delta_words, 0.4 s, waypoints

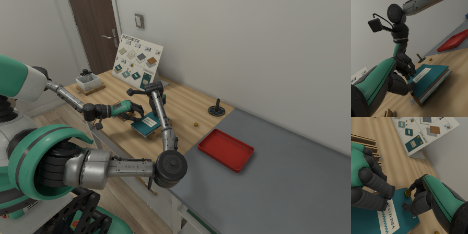R -105 574 749, 0 100 0, -3 0 100, 19, tips 15 25 124, 15 75 126, 7 43 74, -10 40 66, -21 39 60. L -178 569 699, 62 75 24, -70 66 -27, 11, tips 16 -35 124, 24 -61 125, 6 -60 125, -10 -40 66, -22 -39 60. Base. Camera 638, 0 63 78, 100 1 0

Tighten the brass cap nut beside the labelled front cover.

R right 7 down 2 away 31 tipaway 0 close 4t500500500i499493499m500500500r500500500l500500500 L right 1 down 10 away 1 tipleft 1 open 26t497526502i500500500m500500500l500500500 B500500499
